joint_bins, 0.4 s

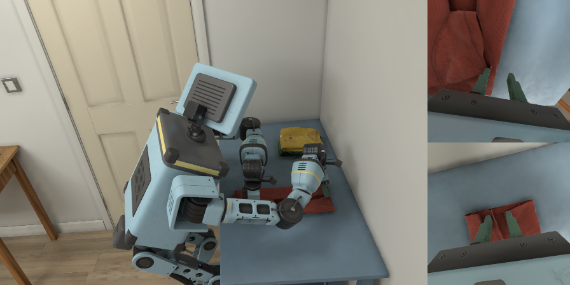R joints 103 13 -60 75 45 -109 61, 639 -124 32, 21 -21 -95, -25 -95 16, 31. L joints 117 -6 -87 105 85 -84 97, 311 -147 40, -6 -17 -98, -23 -96 18, 39. Torso joints 320. Base. Camera 33 -1181 1157, 12 81 -57, 97 -21 -11

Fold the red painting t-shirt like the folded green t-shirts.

143 144 116 145 165 132 131 72 136 129 132 131 136 126 120 90 128 128 128 128
